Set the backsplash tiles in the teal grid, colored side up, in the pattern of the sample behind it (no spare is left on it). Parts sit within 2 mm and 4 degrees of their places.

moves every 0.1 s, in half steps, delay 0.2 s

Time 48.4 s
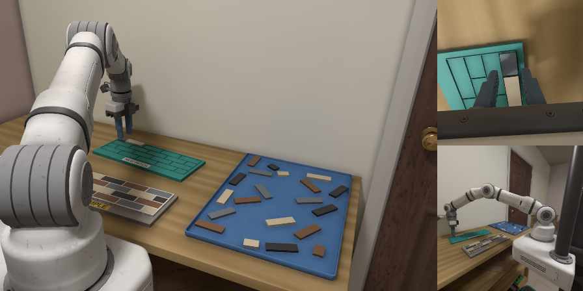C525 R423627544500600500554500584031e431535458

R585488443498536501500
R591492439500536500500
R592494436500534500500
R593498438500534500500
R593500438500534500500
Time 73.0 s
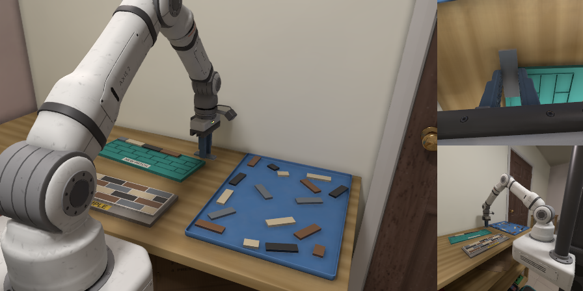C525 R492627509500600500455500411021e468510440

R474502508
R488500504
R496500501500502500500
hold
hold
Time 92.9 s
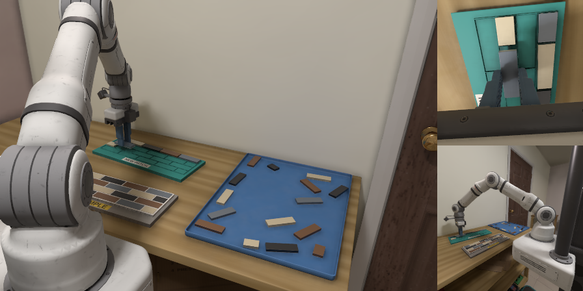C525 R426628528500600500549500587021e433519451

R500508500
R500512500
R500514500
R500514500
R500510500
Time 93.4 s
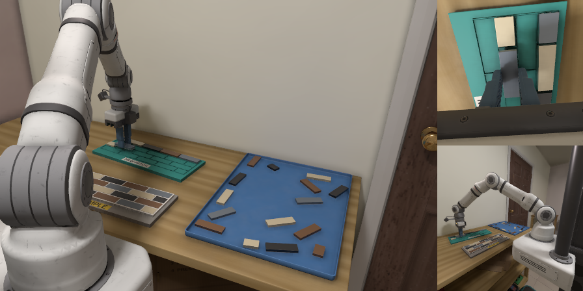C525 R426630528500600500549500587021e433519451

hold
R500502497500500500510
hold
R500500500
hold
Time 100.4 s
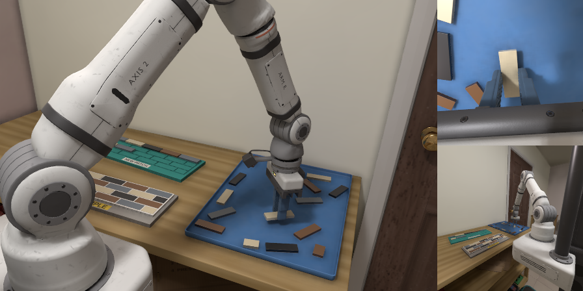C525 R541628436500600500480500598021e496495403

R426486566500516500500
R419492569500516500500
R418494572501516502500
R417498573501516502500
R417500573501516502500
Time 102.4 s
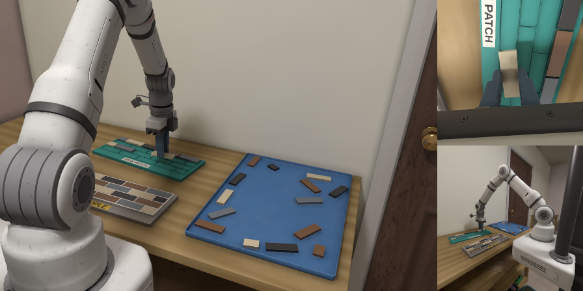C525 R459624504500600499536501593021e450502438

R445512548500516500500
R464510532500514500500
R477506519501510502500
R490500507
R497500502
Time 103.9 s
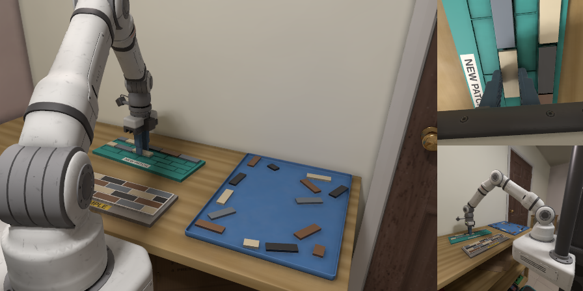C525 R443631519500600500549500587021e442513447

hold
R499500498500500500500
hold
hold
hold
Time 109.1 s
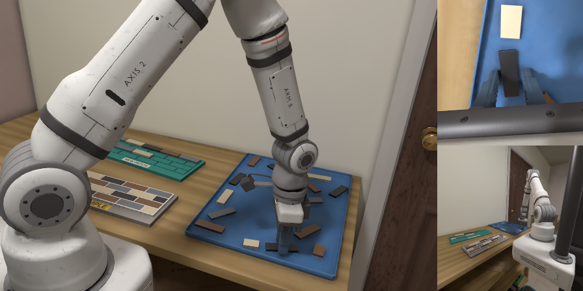C525 R540633411500600500505500600031e500493392

hold
hold
hold
hold
hold
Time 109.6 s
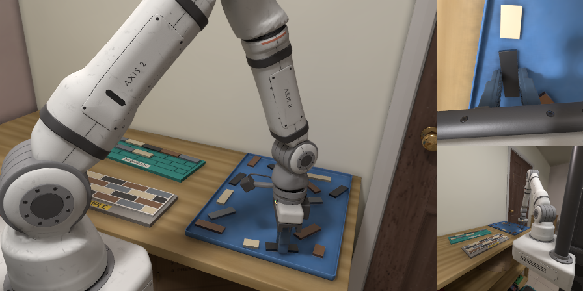C525 R540633411500600500505500600022e500493392

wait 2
R500486500
R498474501
R491468509500502500500
R482472520500506500500
R470474538500508500500
R459476553500510500500
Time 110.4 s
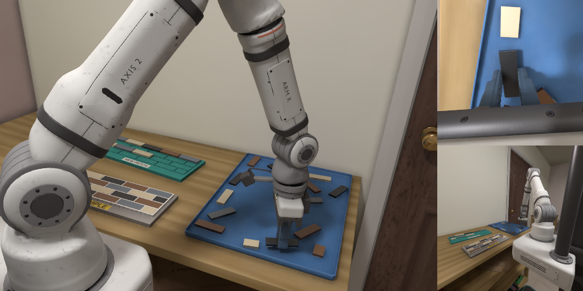C525 R539629411500600500505500600021e497491391

R444482570500510500500
R435488582500510500500
R428492589501510502500
R426496590501510502500
R428498592501510502500
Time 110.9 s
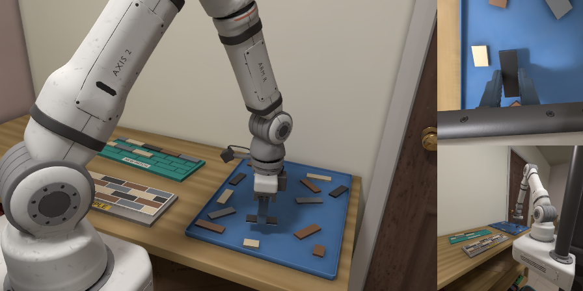C525 R527624426501600500514500599021e487487397

R428500592500512500500
R426500593501512502500
R426500593501510502500
R428500592501510502500
R428500592500510500500
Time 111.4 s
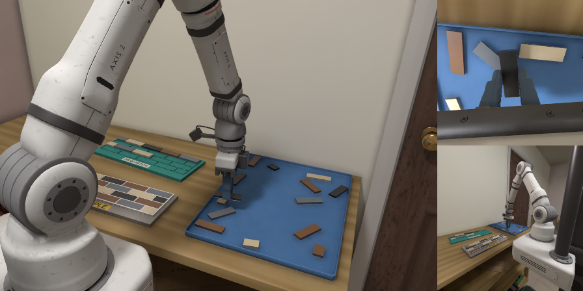C525 R508624449500600500523500597021e476487410

R428500592501510502500
R428500592501510502500
R428500592503512500500
R428500592502512499500
R428502592500510500500
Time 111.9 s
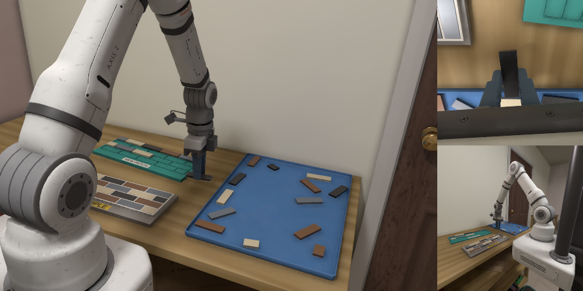C525 R489624472500600499532501595021e466491422

R428508592501510502500
R428512589501510502500
R432512584501510502500
R444510573501510502500
R454510559501510502500
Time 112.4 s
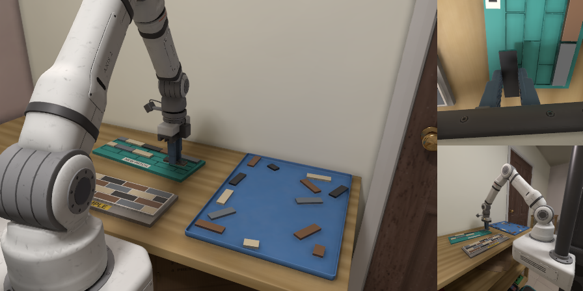C525 R470625496500600499541500591021e456499434

R469508539500510500500
R478506525
R491502511502504499500
hold
hold
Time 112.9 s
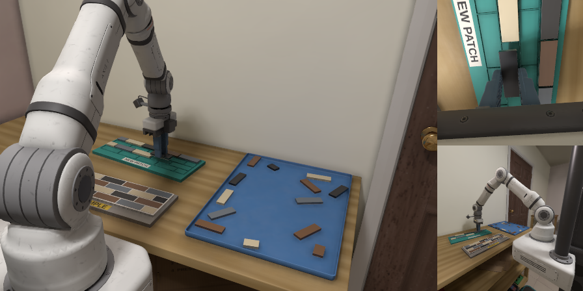C525 R459628509500600499548501588021e450506442

hold
hold
R500504500
R501508502
R501514502
R501514502
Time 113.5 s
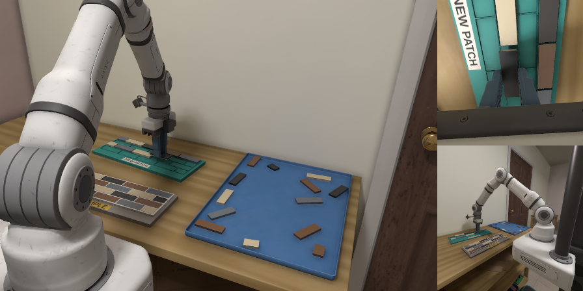C525 R459628510500600500549500587021e450506442

R500512500
R500510500
hold
R502502499500500500510
hold
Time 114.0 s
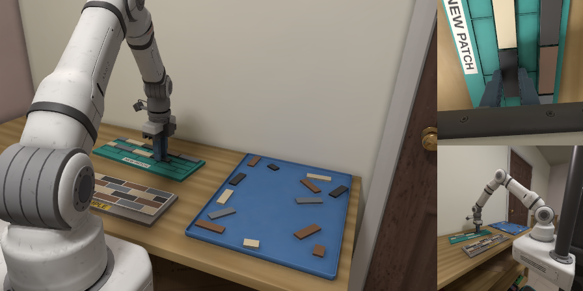C525 R459631510500600500549500587021e450508444

R499500498
hold
hold
hold
R500488500
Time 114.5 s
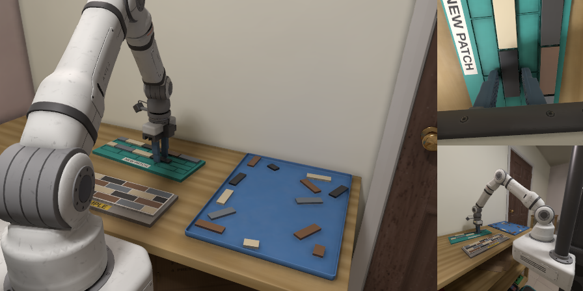C525 R459632510500600500549500587031e450509444

R502478499
R506474488
R513476476500498500500
R522478458
R530480438500498500500
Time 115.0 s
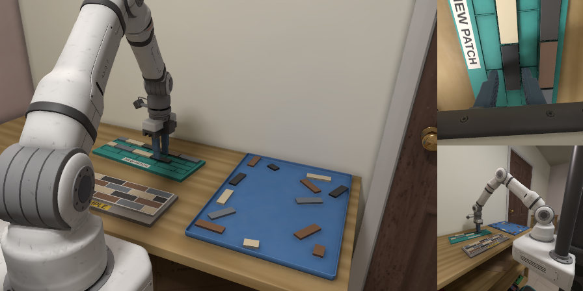C525 R460628508500600500549500587031e451506442

R542484417
R547488404500498500500
R552494396
R552496393498498501500
R554498392
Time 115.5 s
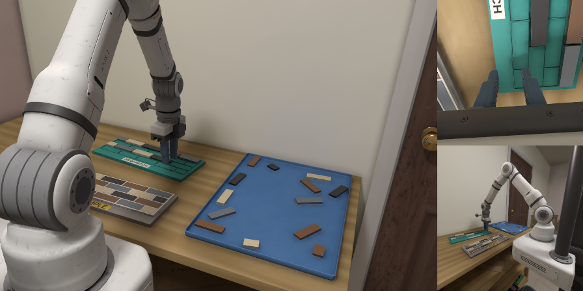C525 R469624490500600501547499588031e455496432

R554500392499498498500
R554500392499498498500
R552500393
R555504393498498501500
R555508393
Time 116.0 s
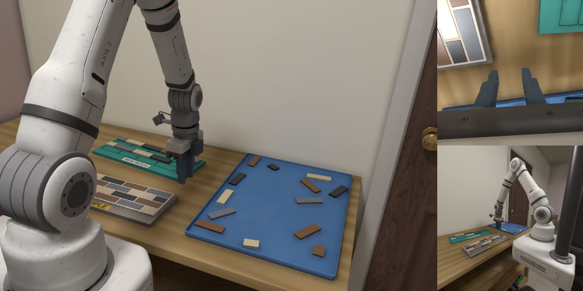C525 R484624462500600500546500589031e463487418

R552510396499498498500
R548510401499498498500
R541510415499496498500
R535510432
R526508453
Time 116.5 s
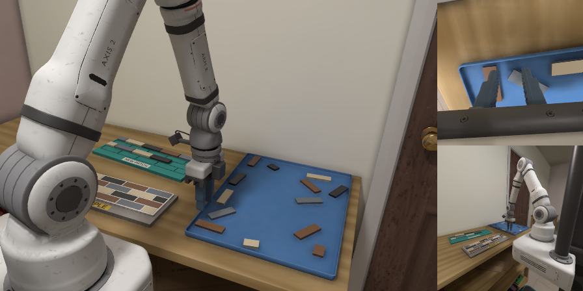C525 R497626436500600500544500590031e472483406

R515506470
hold
R502502496
hold
hold
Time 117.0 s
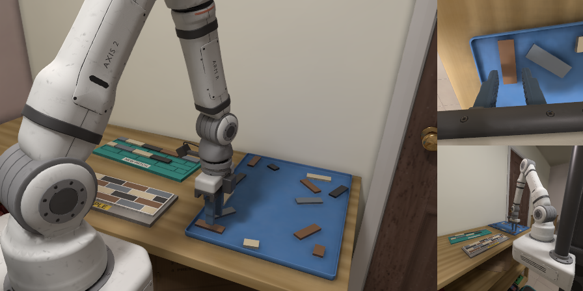C525 R502628427500600500543500590031e477483401

R499506498
R499512498
R498520497
R499522498
R499520498500498500500
R500514500
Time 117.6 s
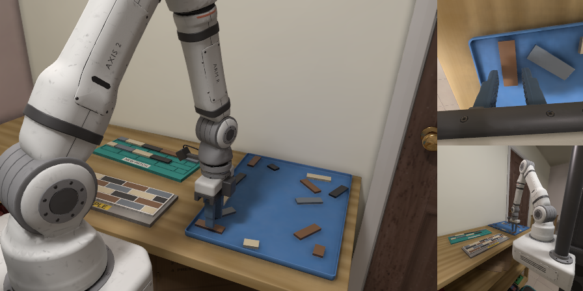C525 R502630427500600500543500590031e478485403

R500508500
R500504500
hold
hold
R500500500500500500469
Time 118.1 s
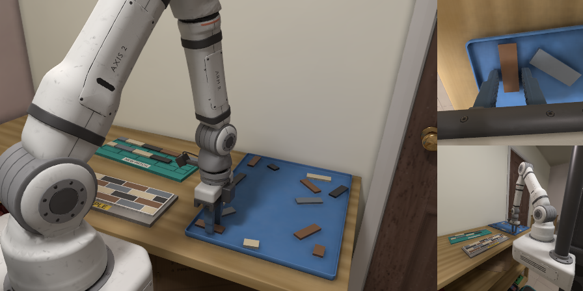C525 R502634427500600500542500591031e481487405

hold
hold
hold
hold
hold
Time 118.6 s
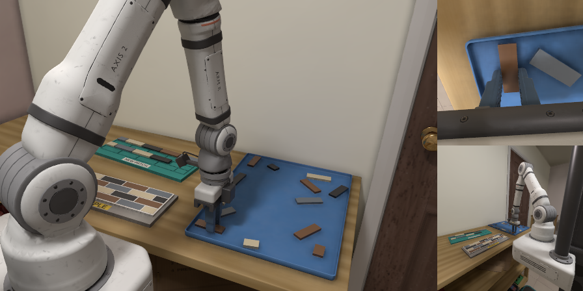C525 R502634427500600500542500591021e481487405

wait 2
R500486500
R498474501
R495470511500502500500
R492474523
R488478545
R480480563500502500500
R473484584
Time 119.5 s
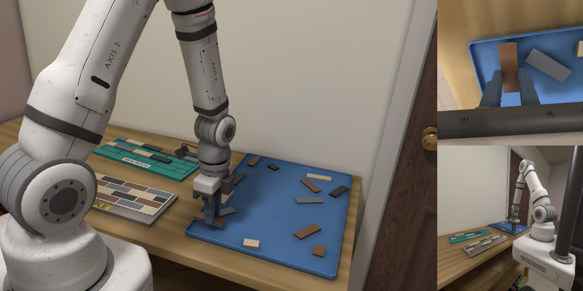C525 R501628429500600500543500590021e477484403

R468488598501502502500
R466492604501502502500
R465496607
R465498607500502500500
R466500609500504500500
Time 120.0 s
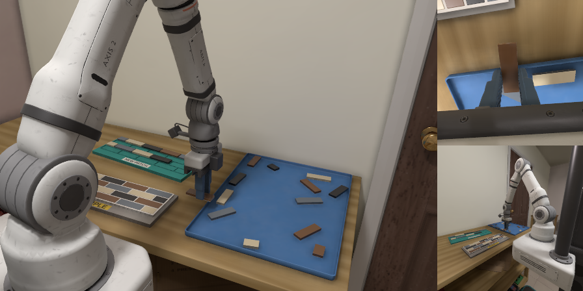C525 R494625450500600499545500589021e469485411

R466504609
R465506607503502500500
R466508604503502500500
R468510598
R472510585501502502500
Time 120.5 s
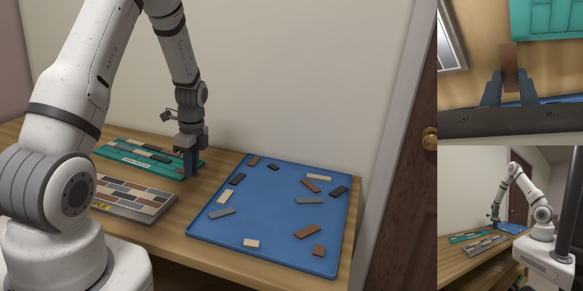C525 R484625478500600499547501588021e464493425

R479510571501504502500
R485506549
R491504528
R495502511
R498500504
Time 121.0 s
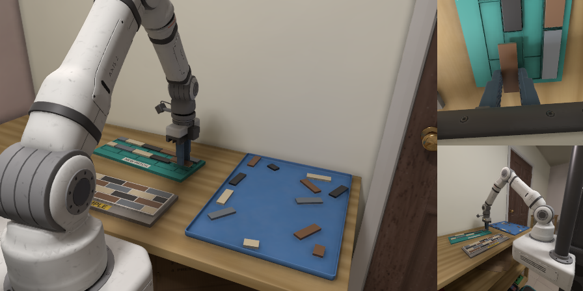C525 R478628498500600500549501587021e461502436

hold
R500498500
hold
hold
R502498499
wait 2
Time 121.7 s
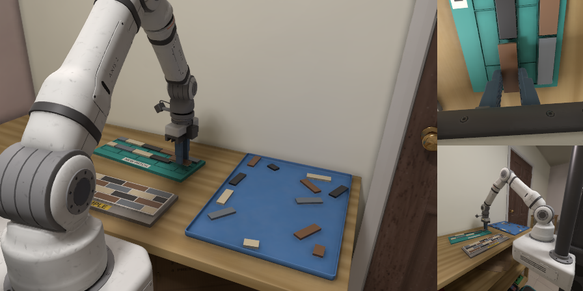C525 R477628500500600500549500587021e460503437

hold
R500504500
R500510500
R501514502
R501514502
R502514499
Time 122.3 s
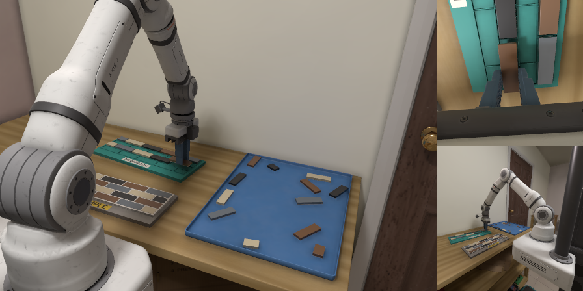C525 R477629500500600500549500587021e460503437

R500510497
R499506498
R500502500499500498510
hold
R500500500500500500500
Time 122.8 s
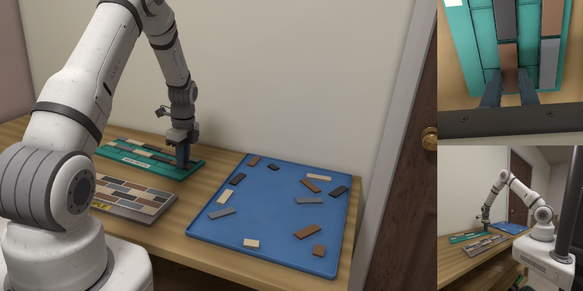C525 R477632500500600500549500587021e461505439

hold
hold
hold
R500488500
R502478499
R511476495
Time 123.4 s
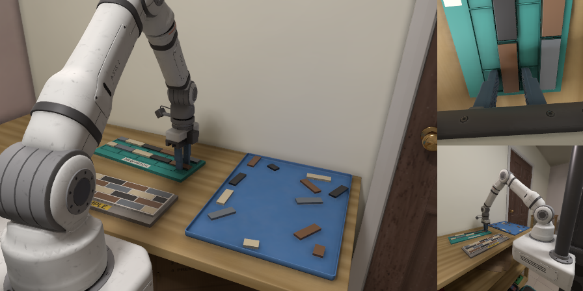C525 R477632500500600500549500587031e461505439

R525484490500500500540
R547488484500502500540
R567490478500502500540
R588492468500502500540
R601494464500502500532
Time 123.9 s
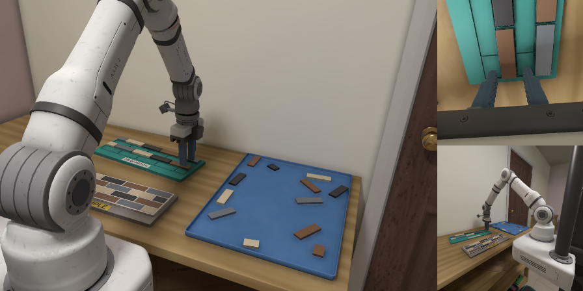C525 R482628498500600500549500587039e463503436

R607498462
R603502462
R589504467
R574504473499502498500
R551504482
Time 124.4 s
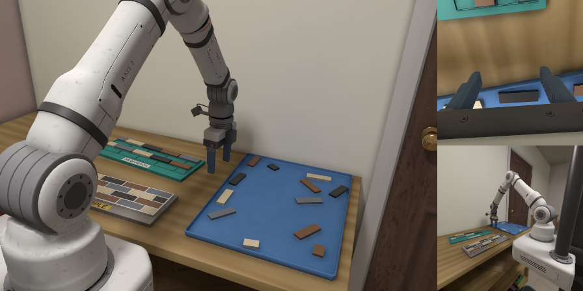C525 R507627489499600500550500586080e476503431

R532502490
R514500495
hold
hold
R500500500
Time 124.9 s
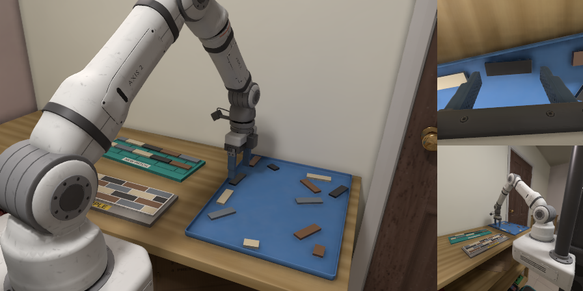C525 R520627485500600500551500586080e483505429

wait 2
R499506498
R497514500
R497520500
R497522500
R497520500
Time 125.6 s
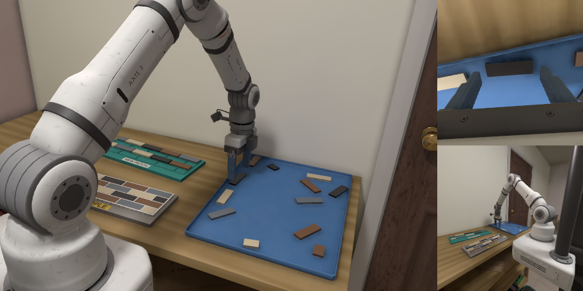C525 R519629485500600499551500586080e483506429

R499516498
R500508500502502499500
R500504500
hold
hold
